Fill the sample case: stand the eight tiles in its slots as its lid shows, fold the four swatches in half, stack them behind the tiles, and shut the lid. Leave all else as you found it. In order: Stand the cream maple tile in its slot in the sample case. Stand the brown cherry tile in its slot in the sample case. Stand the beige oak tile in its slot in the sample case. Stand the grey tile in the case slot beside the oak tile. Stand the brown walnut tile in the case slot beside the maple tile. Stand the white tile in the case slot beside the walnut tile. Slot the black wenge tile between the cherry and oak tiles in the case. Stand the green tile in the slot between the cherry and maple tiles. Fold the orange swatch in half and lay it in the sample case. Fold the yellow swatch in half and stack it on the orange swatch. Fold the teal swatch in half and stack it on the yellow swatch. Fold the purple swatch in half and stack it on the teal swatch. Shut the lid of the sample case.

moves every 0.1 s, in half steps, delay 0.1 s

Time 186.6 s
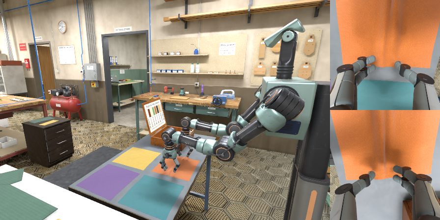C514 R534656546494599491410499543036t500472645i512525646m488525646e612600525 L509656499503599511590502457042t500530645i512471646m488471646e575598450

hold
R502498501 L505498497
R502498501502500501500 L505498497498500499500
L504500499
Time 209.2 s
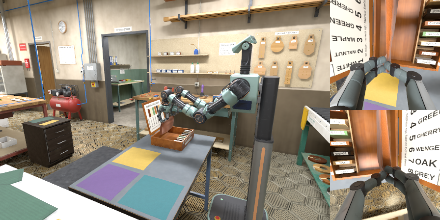C514 R519613657476597497411479541000t500495644i512507647m488508645e601590634 L495613609486597519589521459000t500507643i512495645m488495645e567589562

hold
hold
hold
hold
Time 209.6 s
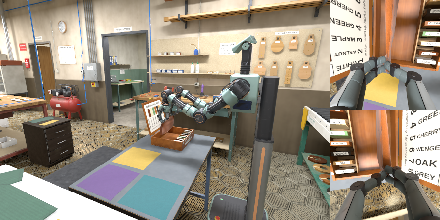C514 R519613657476597497411479541000t500495644i512507647m488508645e601590634 L495613609486597519589521459000t500507643i512495645m488495645e567589562

hold
hold
hold
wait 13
R488508505501500503500 L490508505501500503500
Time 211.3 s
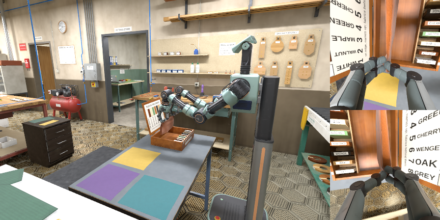C514 R519613657476597497411479541000t500495644i512507647m488508645e601590634 L495613609486597519589521459000t500507643i512495645m488495645e567589562

R475520511503500503500 L478520510
R467526517503500503500 L470528514503500505500
R467528517503502503500 L469526513
R470526516503502505500 L473526512503500505500
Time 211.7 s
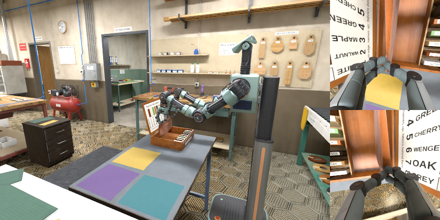C514 R513618660474597499412477541000t500495644i512507647m488508645e599588636 L490618612484597520588523459000t500507643i512495645m488495645e565587562

R475526513 L475526511
R480526510503500503500 L481528508
R483528507 L485528508501500503500
R488532505 L488530505
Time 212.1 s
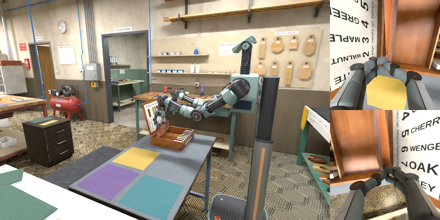C514 R508624663472596500412475541000t500495644i512507647m488508645e598586638 L485624614482596521588525459000t500507643i512495645m488495645e562585561

R490530505 L491530503
R492530504 L492530504
R495530503 L495530503
R500528500 L498528499
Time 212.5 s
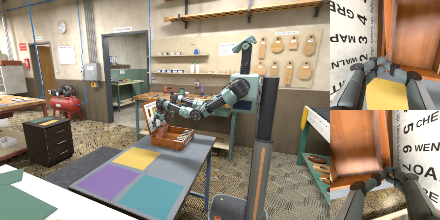C514 R505631664472596501412475541000t500495644i512507647m488508645e597585639 L483631615482596521588526459000t500507643i512495645m488495645e561584561

R503526499 L503526497
R508524496 L508524496
R512522495 L513524494
R517518493498500499500 L517520493499500497500
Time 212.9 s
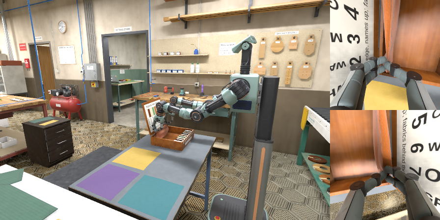C514 R506636663472596501412474541000t500495644i512507647m488508645e599586639 L483637615482596521588526459000t500507643i512495645m488495645e562586560

R522518490499500497500 L522518490
R525518489497500495500 L523516488497500495500
R525518487498500493500 L525518489497502495500
R525518487498500493500 L525518487497500495500
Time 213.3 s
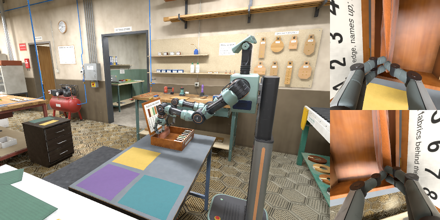C514 R510641661475597499412478541000t500495644i512507647m488508645e601590638 L487641613485597520588522459000t500507643i512495645m488495645e564589559

R527520488498500493500 L530520486498500493500
R529520488496500492500 L527518488496500492500
R527516488495500494500 L525518487496500492500
R517510493 L518510491
